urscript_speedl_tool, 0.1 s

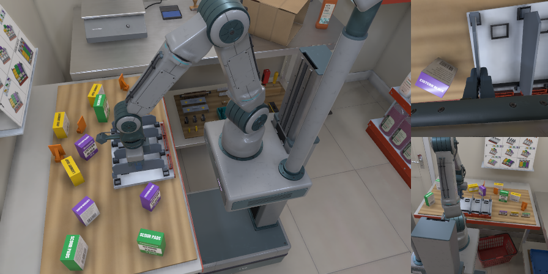R -185 812 557, 0 100 -1, -21 1 98, 3. Base. Camera 918, 3 77 64, 100 -4 0

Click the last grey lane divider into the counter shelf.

speedl(in_tool([-0.003, 0.002, 0.014, -0.04, -0.03, -0.06]), a=5)
rq_move(255)
set_base([0.000, 0.000, 0.00])
